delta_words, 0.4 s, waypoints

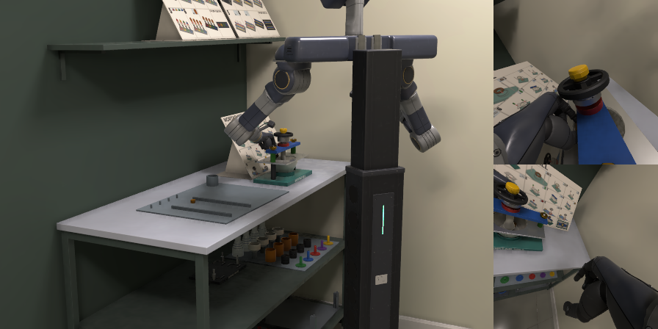R 473 432 2800, -1 100 0, -37 0 93, 28, tips 15 17 125, 15 76 126, 6 44 74, -10 40 66, -22 39 60. L 118 537 2845, 43 89 17, -27 31 -91, 4, tips 15 -33 125, 16 -59 125, 7 -44 65, -10 -43 57, -21 -41 52. Base. Camera 644, 0 20 98, 100 1 0

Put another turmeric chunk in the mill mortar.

R right 1 down 1 close 1t500500500m500500500r500500500l500500499 L down 2 open 1t500502500i500499500m500500500r500500500l500500500 B500500500
